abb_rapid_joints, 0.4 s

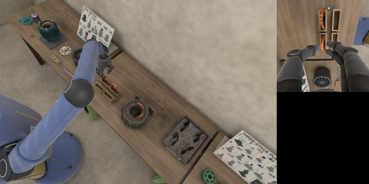R joints 132 -3 -122 90 -57 42 -11, 733 184 200, 0 -1 -100, -97 -24 0, 20, tips 0 -22 177, 15 20 178, -15 21 178. Torso joints 482. Base. Camera 515 -570 1360, 28 38 -88, 88 -46 8
MoveAbsJ [131.9,-2.5,-122.0,89.8,-56.7,41.8,-11.4], vmax, fine, tool0;
g_MoveTo 19.6;
Set_thumb [0.0,-21.9,176.6];
Set_index [15.2,19.9,178.1];
Set_middle [-15.2,20.6,178.1];
Set_torso [481.8];
Set_base [0.0,0.0,0.0];

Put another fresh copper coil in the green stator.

MoveAbsJ [129.4,-4.4,-122.0,89.8,-54.8,39.2,-13.5], vmax, fine, tool0;
g_MoveTo 19.2;
Set_thumb [0.0,-21.5,176.7];
Set_index [15.2,20.1,178.1];
Set_middle [-15.2,19.9,178.0];
Set_base [0.0,0.1,0.0];
